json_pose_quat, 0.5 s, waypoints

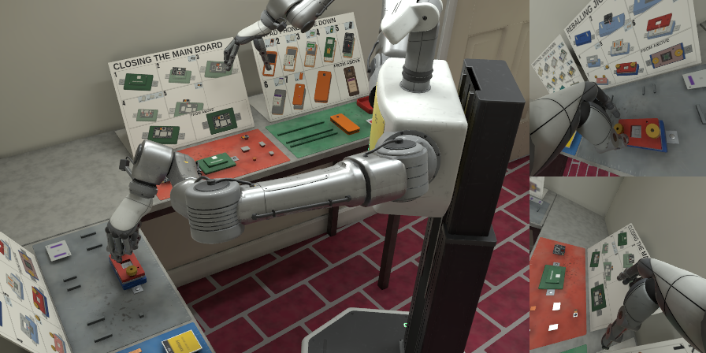R 483 -475 241, 0 0 -100, 100 0 0, 104, tips 9 -10 133, 25 112 135, 7 113 135, -11 113 131. L 695 211 82, 1 0 -100, -41 -91 0, 21, tips 14 -24 134, 16 -77 136, 7 -47 80, -11 -43 71. Base. Camera 278 1295 1096, 7 -81 -58, -100 -9 1
{"right": {"position": [0.483, -0.475, 0.241], "rotation": [0.001, -0.707, -0.707, 0.000], "gripper": 0.104, "thumb": [0.009, -0.010, 0.133], "index": [0.025, 0.112, 0.135], "middle": [0.007, 0.113, 0.135], "ring": [-0.011, 0.113, 0.131]}, "left": {"position": [0.695, 0.211, 0.082], "rotation": [0.000, 0.977, -0.211, 0.003], "gripper": 0.021, "thumb": [0.014, -0.024, 0.134], "index": [0.016, -0.077, 0.136], "middle": [0.007, -0.047, 0.080], "ring": [-0.011, -0.043, 0.071]}, "base": [0.000, 0.000, 0.000]}

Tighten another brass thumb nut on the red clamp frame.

{"right": {"position": [0.483, -0.475, 0.240], "rotation": [0.001, -0.707, -0.707, 0.001]}, "left": {"position": [0.683, 0.229, 0.076], "rotation": [-0.001, 0.999, -0.036, 0.000], "thumb": [0.015, -0.024, 0.134], "middle": [0.007, -0.046, 0.079], "ring": [-0.011, -0.044, 0.071]}}
